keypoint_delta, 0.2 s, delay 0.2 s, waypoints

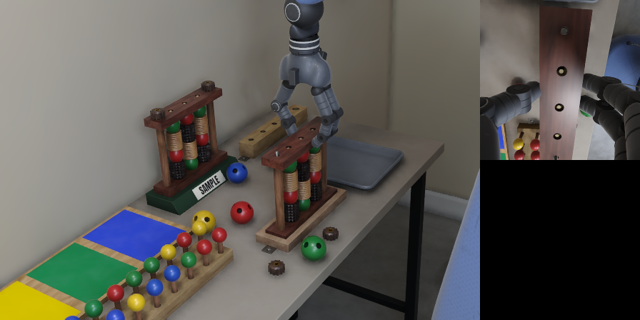R 95 638 1339, -1 100 -1, 81 0 -58, 44, tips 0 -33 176, 15 33 178, -15 34 178. Base. Camera 840, -3 46 89, 100 7 0

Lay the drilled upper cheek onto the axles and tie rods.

R500502498512500496488500512t500522494i500481495m500482495 B499501500
